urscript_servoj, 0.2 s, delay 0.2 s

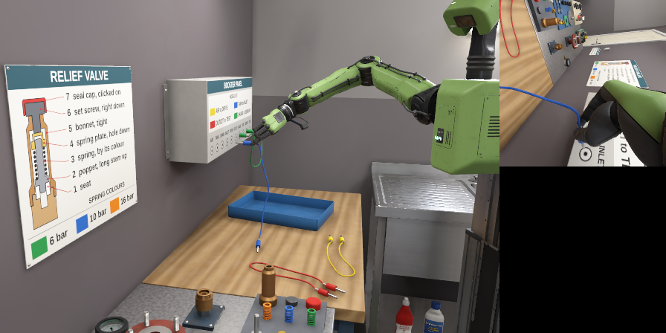R joints -23 110 97 16 38, 574 -430 347, 72 -24 -65, 36 93 5, 0, tips 16 37 125, 17 57 126, 6 45 65, -10 43 57. Torso joints 805. Base. Camera 799 1071 599, -14 -97 -22, -99 14 1
servoj([-0.4049, 1.9200, 1.6923, 0.2783, 0.6681])
rq_move(255)
set_thumb([0.016, 0.037, 0.125])
set_index([0.017, 0.057, 0.126])
set_middle([0.006, 0.045, 0.065])
set_ring([-0.010, 0.043, 0.057])
set_torso([0.805])
set_base([0.000, 0.000, 0.0000])

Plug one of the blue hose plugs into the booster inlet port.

servoj([-0.4132, 1.9502, 1.6921, 0.2653, 0.6766])
set_thumb([0.017, 0.045, 0.122])
set_index([0.018, 0.049, 0.124])
set_middle([0.006, 0.045, 0.064])
set_torso([0.802])
set_base([0.000, 0.000, -0.0004])
